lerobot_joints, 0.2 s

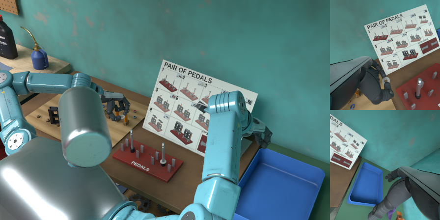R joints 26 134 26 106 120 -80 44, 422 -340 360, 0 0 -100, 97 -26 0, 96, tips 15 -12 123, 21 106 124, 4 106 125. L joints 135 73 -112 130 76 -56 77, 503 227 124, 4 -40 -91, -100 -10 0, 9, tips 18 -29 107, 18 -62 108, 6 -44 65. Torso joints 188. Base. Camera -293 -671 1067, 61 52 -60, 66 -75 1
{"right_j1.pos": 25.9, "right_j2.pos": 134.3, "right_j3.pos": 25.8, "right_j4.pos": 106.3, "right_j5.pos": 119.8, "right_j6.pos": -79.7, "right_j7.pos": 44.4, "right_grip.pos": 100, "right_thumb_x.pos": 15.0, "right_thumb_y.pos": -12.1, "right_thumb_z.pos": 123.1, "right_index_x.pos": 21.2, "right_index_y.pos": 105.6, "right_index_z.pos": 124.2, "right_middle_x.pos": 4.0, "right_middle_y.pos": 106.3, "right_middle_z.pos": 125.3, "left_j1.pos": 135.5, "left_j2.pos": 73.2, "left_j3.pos": -111.7, "left_j4.pos": 129.9, "left_j5.pos": 75.9, "left_j6.pos": -55.7, "left_j7.pos": 76.7, "left_grip.pos": 9, "left_thumb_x.pos": 17.6, "left_thumb_y.pos": -29.4, "left_thumb_z.pos": 106.9, "left_index_x.pos": 18.2, "left_index_y.pos": -62.4, "left_index_z.pos": 108.4, "left_middle_x.pos": 6.3, "left_middle_y.pos": -44.4, "left_middle_z.pos": 65.3, "t1.pos": 187.7, "forward.pos": 0.0, "left.pos": 0.0, "turn_left.pos": 0.0}

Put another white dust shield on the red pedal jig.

{"right_j1.pos": 26.0, "right_j2.pos": 134.3, "right_j3.pos": 25.8, "right_j4.pos": 106.2, "right_j5.pos": 119.9, "right_j6.pos": -79.8, "right_j7.pos": 44.3, "right_grip.pos": 100, "right_thumb_x.pos": 15.0, "right_thumb_y.pos": -12.0, "right_thumb_z.pos": 123.1, "right_index_x.pos": 21.2, "right_index_y.pos": 105.6, "right_index_z.pos": 124.3, "right_middle_x.pos": 4.0, "right_middle_y.pos": 106.3, "right_middle_z.pos": 125.3, "left_j1.pos": 136.7, "left_j2.pos": 68.4, "left_j3.pos": -109.8, "left_j4.pos": 135.8, "left_j5.pos": 74.0, "left_j6.pos": -58.6, "left_j7.pos": 87.2, "left_grip.pos": 0, "left_thumb_x.pos": 17.4, "left_thumb_y.pos": -31.7, "left_thumb_z.pos": 105.3, "left_index_x.pos": 18.9, "left_index_y.pos": -58.8, "left_index_z.pos": 105.9, "left_middle_x.pos": 6.3, "left_middle_y.pos": -44.4, "left_middle_z.pos": 65.7, "t1.pos": 187.6, "forward.pos": 0.1, "left.pos": 0.0, "turn_left.pos": 0.0}
